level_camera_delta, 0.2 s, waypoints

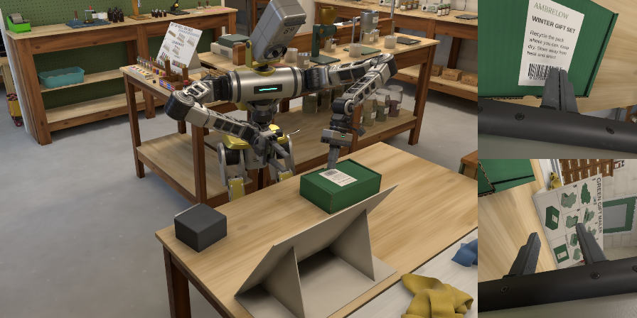R 145 695 1332, 55 17 -82, 10 -98 -14, 50. L 317 731 1372, -19 91 -37, -77 -37 -51, 0. Base. Camera 842, 0 46 89, 100 1 0

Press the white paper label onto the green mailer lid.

R501500500500500500500 L508458504500500500532 B500500500
